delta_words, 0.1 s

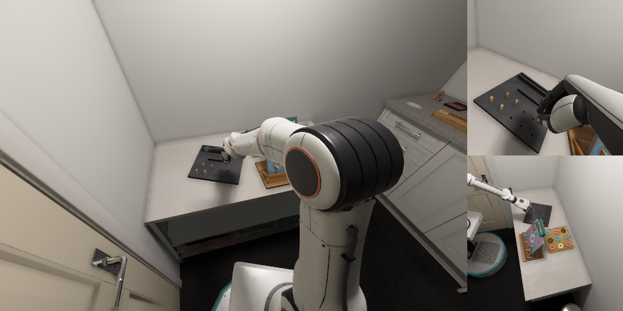R -36 642 613, -14 99 9, 2 -8 100, 0, tips 21 56 177, 34 76 178, 9 74 178, -14 59 85, -30 57 77. Base. Head 8 45. Camera 799, 0 70 71, 100 0 0

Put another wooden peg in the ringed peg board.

R right 25 up 14 near 4 tipaway 3 ccw 2 tipleft 3t500505499i499497499m500498499r500500500l500500501 B500500500
